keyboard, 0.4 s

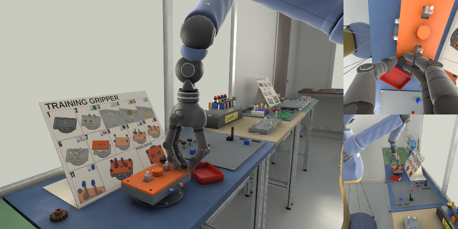R 37 263 645, -4 100 2, -83 -4 55, 14, tips 0 -20 177, 15 18 179, -15 16 178. Base. Camera 342, 0 19 98, 100 1 0

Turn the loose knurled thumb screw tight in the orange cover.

> e1 x14 thumb 0 18 -9 index 0 -13 -6 middle 0 -14 -7
